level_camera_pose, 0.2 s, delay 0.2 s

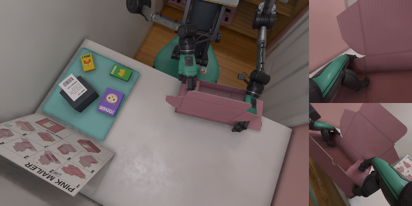R 152 817 341, 3 96 -27, 5 -27 -96, 58, tips 15 9 125, 24 82 125, 6 83 124, -10 41 62, -22 40 56. L 347 879 178, -51 77 -39, -8 41 91, 59, tips 26 -23 123, 25 -100 124, 6 -94 125, -10 -40 64, -22 -40 58. Base. Camera 1696, -1 96 29, 100 1 0
R538704335503596473505473404058t500500500i500500500m500500500r500500500l500500500 L587720294449577461492541591059t500500500i500500500m500500500r500500500l500500500 B500500500

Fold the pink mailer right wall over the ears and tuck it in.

R540708333495600503512504401057t500502500i500501500m501500501r500500501l501500501 L586726294450578463493539592076t489518502i498505502
